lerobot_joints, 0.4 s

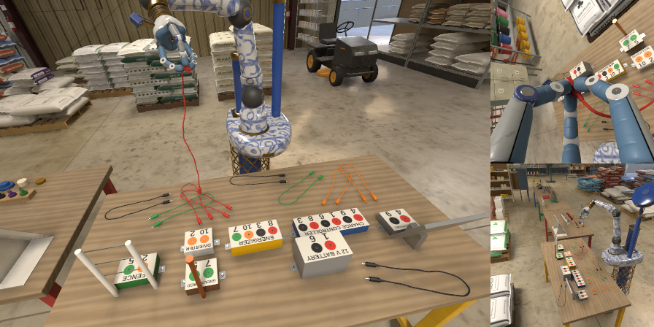R joints 29 4 -31 82 54 86 99, 447 -242 586, 74 30 -60, -56 -22 -80, 8, tips 0 -10 145, 12 4 145, -12 4 145. Torso joints 582. Base. Camera 1083 -172 714, -80 9 -60, 15 99 -6
{"j1.pos": 29.1, "j2.pos": 4.0, "j3.pos": -30.6, "j4.pos": 82.0, "j5.pos": 54.3, "j6.pos": 86.2, "j7.pos": 99.2, "grip.pos": 6, "thumb_x.pos": 0.0, "thumb_y.pos": -9.9, "thumb_z.pos": 144.6, "index_x.pos": 12.0, "index_y.pos": 4.3, "index_z.pos": 145.0, "middle_x.pos": -12.4, "middle_y.pos": 4.4, "middle_z.pos": 144.7, "t1.pos": 581.7, "forward.pos": 0.0, "left.pos": 0.0, "turn_left.pos": 0.0}

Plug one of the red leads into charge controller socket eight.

{"j1.pos": 29.1, "j2.pos": 4.0, "j3.pos": -30.6, "j4.pos": 81.9, "j5.pos": 54.2, "j6.pos": 86.2, "j7.pos": 99.2, "grip.pos": 0, "thumb_x.pos": 0.0, "thumb_y.pos": -9.9, "thumb_z.pos": 144.7, "index_x.pos": 0.9, "index_y.pos": 2.9, "index_z.pos": 139.9, "middle_x.pos": -0.8, "middle_y.pos": 3.0, "middle_z.pos": 139.8, "t1.pos": 581.7, "forward.pos": -0.1, "left.pos": -0.1, "turn_left.pos": 0.0}
